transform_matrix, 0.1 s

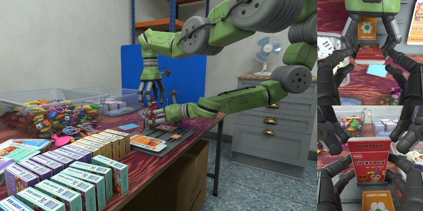R 546 -46 58, 97 -1 -26, -1 -100 0, 59, tips 18 -37 146, 18 38 146, -18 38 146, -18 -37 146. L 546 -46 117, -6 0 -100, 0 100 0, 65, tips 18 41 147, 18 -41 147, -18 -41 147, -18 41 146. Base. Camera 98 622 269, 52 -83 -20, -85 -53 1
right matrix: 0.261 -0.014 0.965 0.546 -0.005 -1.000 -0.013 -0.046 0.965 -0.001 -0.261 0.058; gripper: 0.059; thumb: 0.018 -0.037 0.146; index: 0.018 0.038 0.146; middle: -0.018 0.038 0.146; ring: -0.018 -0.037 0.146
left matrix: -0.998 0.000 -0.057 0.546 0.000 1.000 0.000 -0.046 0.057 0.000 -0.998 0.117; gripper: 0.065; thumb: 0.018 0.041 0.147; index: 0.018 -0.041 0.147; middle: -0.018 -0.041 0.147; ring: -0.018 0.041 0.146
base: 0.000 0.000 0.000

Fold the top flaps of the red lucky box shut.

right matrix: 0.261 -0.014 0.965 0.546 -0.005 -1.000 -0.013 -0.046 0.965 -0.001 -0.262 0.058; gripper: 0.044; thumb: 0.018 -0.035 0.146; index: 0.018 0.034 0.146; middle: -0.018 0.034 0.146; ring: -0.018 -0.034 0.146
left matrix: -0.998 0.000 -0.059 0.544 0.000 1.000 0.000 -0.046 0.059 0.000 -0.998 0.118; thumb: 0.018 0.040 0.147; index: 0.018 -0.040 0.147; ring: -0.018 0.040 0.147
